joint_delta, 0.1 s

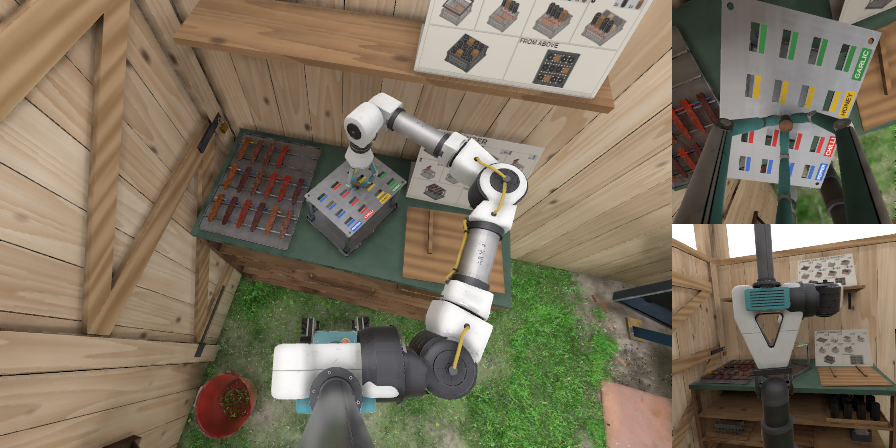R joints 101 30 -100 79 -80 88 22, 583 -83 227, 0 0 -100, -90 -43 1, 15, tips 0 -12 199, 14 9 199, -11 8 199. Torso joints 442. Base. Camera 44 -7 1084, 41 0 -91, -1 -100 0

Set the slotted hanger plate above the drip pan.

R499496501496500501498486t500519493i475485489m524487489 T501 B500500500
